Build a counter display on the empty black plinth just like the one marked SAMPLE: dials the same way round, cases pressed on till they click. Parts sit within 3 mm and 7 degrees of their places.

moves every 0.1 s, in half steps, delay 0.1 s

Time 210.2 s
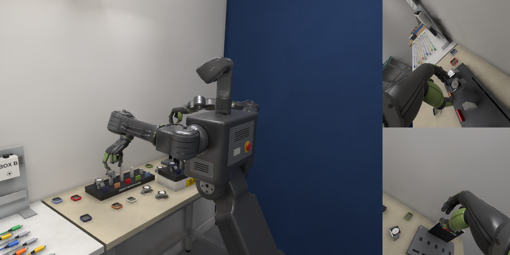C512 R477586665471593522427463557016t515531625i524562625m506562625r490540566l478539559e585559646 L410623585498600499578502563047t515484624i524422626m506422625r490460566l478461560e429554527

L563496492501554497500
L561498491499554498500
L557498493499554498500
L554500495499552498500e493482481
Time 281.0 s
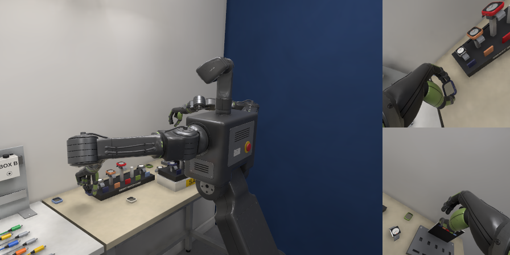C512 R477586665471593523427463557016t515531625i524562625m506562625r490540566l478539559e585559646 L393634545500600501573500431040t515482624i524427626m507427625r490458556l478458551e421560455

L497478607501496502500
L496478606501496502500
L497482590
L498488571501498502500
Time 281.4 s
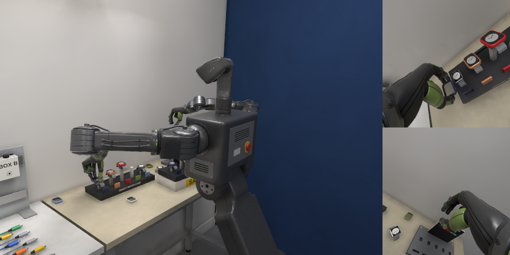C512 R477586665471593523427463557016t515531625i524562625m506562625r490540566l478539559e585559646 L392630567500600500574500433040t515482624i524427626m507427625r490458556l478458551e416559476

L501496545
L499500523
L499504507
L501504502
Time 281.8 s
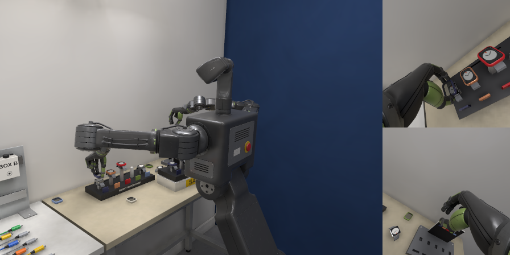C512 R477586665471593523427463557016t515531625i524562625m506562625r490540566l478539559e586559646 L392630574500600501575501434040t515482624i524427626m507427625r490458556l478458551e415560483

L501508497
L501512497
hold
hold
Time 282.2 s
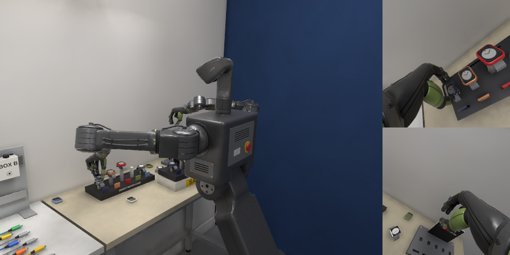C512 R477586665471593523427463557016t515531625i524562625m506562625r490540566l478539559e585559646 L392632574500600501575501434040t515482624i524427626m507427625r490458556l478458551e415561484

L501498497
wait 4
L500498496
hold
hold
hold
